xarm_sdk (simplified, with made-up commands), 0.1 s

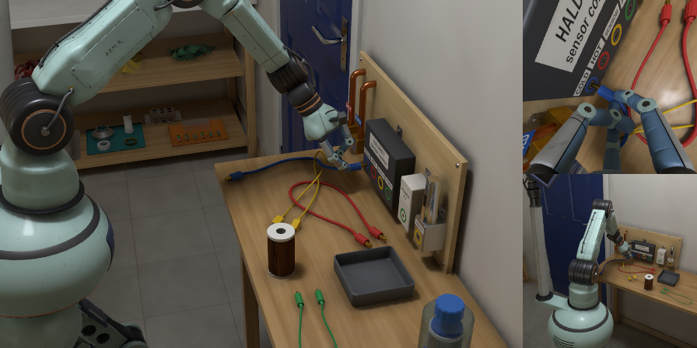R 624 -19 77, 44 -37 -82, -85 13 -52, 20, tips 0 25 111, 11 10 149, -7 12 148. Base. Camera -28 -1247 920, 28 80 -53, 93 -35 -3
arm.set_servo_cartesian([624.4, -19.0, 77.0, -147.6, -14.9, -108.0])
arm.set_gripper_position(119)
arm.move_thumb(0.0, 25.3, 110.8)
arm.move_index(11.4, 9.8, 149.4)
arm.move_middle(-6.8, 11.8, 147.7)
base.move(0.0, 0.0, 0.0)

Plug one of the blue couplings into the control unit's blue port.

arm.set_servo_cartesian([629.3, -20.3, 77.0, -147.4, -14.8, -107.9])
arm.set_gripper_position(36)
arm.move_thumb(0.0, 25.0, 110.1)
arm.move_index(-2.4, 1.1, 142.2)
arm.move_middle(4.7, 10.8, 142.4)
